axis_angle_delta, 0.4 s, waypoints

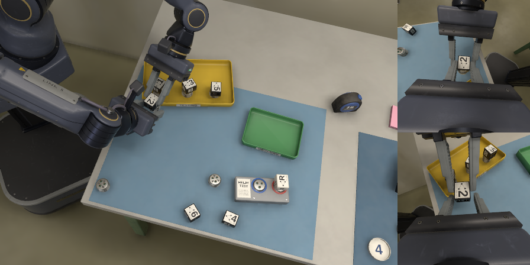R 376 373 78, -36 61 -70, 86 50 0, 48. L 366 391 114, 34 -62 -70, -87 -49 1, 29. Camera 808 243 865, -36 24 -90, 46 89 6

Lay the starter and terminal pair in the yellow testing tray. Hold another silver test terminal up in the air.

right position: 7.6 -12.9 -0.9; rotation: 0.88 0.45 -0.12 6.3
left position: -10.6 6.1 -0.5; rotation: 0.01 -0.01 -1.00 23.3; gripper: 0.0
